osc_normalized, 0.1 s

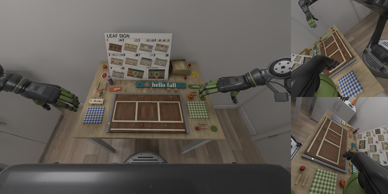R 374 -336 972, -1 0 -100, 24 97 0, 96, tips 15 -30 112, 21 122 113, 4 123 114, -13 124 111, -29 119 91. L 316 361 990, 0 -1 -100, 1 100 0, 96, tips 15 12 123, 21 -106 124, 4 -106 125, -13 -107 122, -28 -104 102. Base. Head 0 56. Camera 92 0 1408, 56 0 -83, 0 -100 0

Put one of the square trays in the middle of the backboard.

[0.110, 0.033, -0.023, 0.000, 0.001, -0.116, -1.00, 0.000, 0.009, 0.007, 0.000, -0.011, 0.008, 0.000, 0.001, 0.007, 0.000, 0.000, 0.000, 0.000, 0.000, 0.000, 0.000, 0.000, 0.000, 0.000, 0.000, 0.000, -1.00, 0.000, 0.000, 0.000, 0.000, 0.000, 0.000, 0.000, 0.000, 0.000, 0.000, 0.000, 0.000, 0.000, 0.000, 0.000, 0.000, 0.000, 0.000, 0.000, 0.000]
